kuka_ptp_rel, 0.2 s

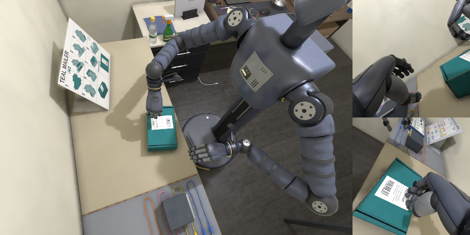R joints 38 35 -42 104 68 -74 -25, 495 -99 953, 0 0 -100, 34 94 0, 2, tips 14 38 122, 23 55 125, 4 55 125, -12 58 122, -28 58 110. L joints 20 64 -77 135 -58 -58 103, 419 160 967, 69 -19 -70, -68 18 -71, 52, tips 15 -13 124, 21 -80 125, 4 -80 125, -13 -81 122, -28 -83 110. Torso joints 772. Base. Camera 669 267 1747, -28 -35 -90, -90 42 12

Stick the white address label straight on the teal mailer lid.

R: PTP_REL {A1 -0.53, A2 2.76, A3 1.67, A4 1.35, A5 2.37, A6 -0.50, A7 -1.07}
R: GRIP(18.9)
R: SET_thumb({thumb_x -0.1, thumb_y -2.8, thumb_z 0.6})
R: SET_index({index_x -1.0, index_y 3.0, index_z -0.4})
R: SET_middle({middle_x 0.0, middle_y 3.9, middle_z 0.5})
R: SET_ring({ring_x -0.8, ring_y 3.5, ring_z 0.0})
R: SET_little({little_x 0.0, little_y 2.9, little_z 0.0})
